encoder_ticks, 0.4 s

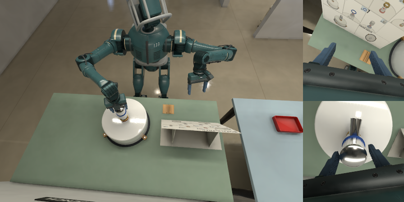R joints 104 26 -90 74 -80 99 -151, 538 -139 993, 1 0 -100, -34 94 0, 71. L joints 99 73 -69 124 -93 102 64, 409 321 1029, 39 9 -92, 26 -97 2, 83. Torso joints 301. Base. Camera 881 102 1736, -48 -6 -87, -7 100 -3
3235,2347,1026,2894,1141,3178,330,71,3171,2875,1262,3460,991,3211,2779,83,301,0,0,2048

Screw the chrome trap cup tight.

3229,2345,1035,2889,1137,3185,191,71,3171,2875,1262,3460,991,3211,2779,83,301,0,0,2048
